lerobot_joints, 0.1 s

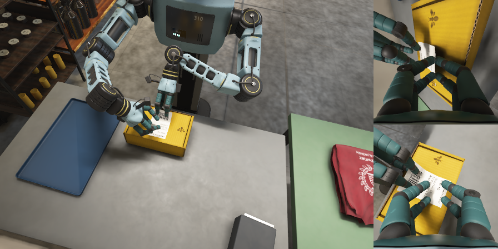R joints 68 21 -50 68 -85 96 -159, 532 -40 929, -21 60 -77, 93 36 2, 21, tips 18 -18 131, 19 18 131, -19 19 131, -19 -19 131. L joints 67 15 -78 118 27 -106 84, 460 -23 913, 69 -2 -73, -73 2 -69, 0, tips 18 4 130, 19 -8 130, -19 -7 130, -19 5 130. Torso joints 615. Base. Camera 925 109 1603, -53 -3 -85, -20 98 9
{"right_j1.pos": 67.5, "right_j2.pos": 21.3, "right_j3.pos": -50.2, "right_j4.pos": 68.3, "right_j5.pos": -84.7, "right_j6.pos": 95.5, "right_j7.pos": -159.3, "right_grip.pos": 18, "right_thumb_x.pos": 18.1, "right_thumb_y.pos": -18.3, "right_thumb_z.pos": 131.3, "right_index_x.pos": 18.6, "right_index_y.pos": 18.4, "right_index_z.pos": 131.2, "right_middle_x.pos": -18.6, "right_middle_y.pos": 18.6, "right_middle_z.pos": 131.1, "right_ring_x.pos": -18.6, "right_ring_y.pos": -18.5, "right_ring_z.pos": 131.1, "left_j1.pos": 66.7, "left_j2.pos": 14.6, "left_j3.pos": -77.7, "left_j4.pos": 118.1, "left_j5.pos": 27.0, "left_j6.pos": -105.7, "left_j7.pos": 84.1, "left_grip.pos": 0, "left_thumb_x.pos": 18.4, "left_thumb_y.pos": 4.2, "left_thumb_z.pos": 129.6, "left_index_x.pos": 18.6, "left_index_y.pos": -7.9, "left_index_z.pos": 129.8, "left_middle_x.pos": -18.6, "left_middle_y.pos": -7.4, "left_middle_z.pos": 130.1, "left_ring_x.pos": -18.6, "left_ring_y.pos": 4.8, "left_ring_z.pos": 130.1, "t1.pos": 615.2, "forward.pos": 0.0, "left.pos": 0.0, "turn_left.pos": 0.0}

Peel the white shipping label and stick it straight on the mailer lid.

{"right_j1.pos": 67.0, "right_j2.pos": 18.5, "right_j3.pos": -51.6, "right_j4.pos": 65.9, "right_j5.pos": -85.8, "right_j6.pos": 93.9, "right_j7.pos": -160.8, "right_grip.pos": 19, "right_thumb_x.pos": 18.1, "right_thumb_y.pos": -18.5, "right_thumb_z.pos": 131.4, "right_index_x.pos": 18.6, "right_index_y.pos": 18.8, "right_index_z.pos": 131.3, "right_middle_x.pos": -18.6, "right_middle_y.pos": 18.9, "right_middle_z.pos": 131.0, "right_ring_x.pos": -18.6, "right_ring_y.pos": -18.2, "right_ring_z.pos": 131.2, "left_j1.pos": 66.2, "left_j2.pos": 14.8, "left_j3.pos": -78.2, "left_j4.pos": 118.4, "left_j5.pos": 26.6, "left_j6.pos": -105.6, "left_j7.pos": 84.5, "left_grip.pos": 0, "left_thumb_x.pos": 18.4, "left_thumb_y.pos": 0.1, "left_thumb_z.pos": 127.2, "left_index_x.pos": 18.6, "left_index_y.pos": 2.2, "left_index_z.pos": 125.0, "left_middle_x.pos": -18.6, "left_middle_y.pos": 3.5, "left_middle_z.pos": 125.0, "left_ring_x.pos": -18.6, "left_ring_y.pos": -2.4, "left_ring_z.pos": 127.3, "t1.pos": 615.2, "forward.pos": 0.0, "left.pos": -0.2, "turn_left.pos": 0.0}
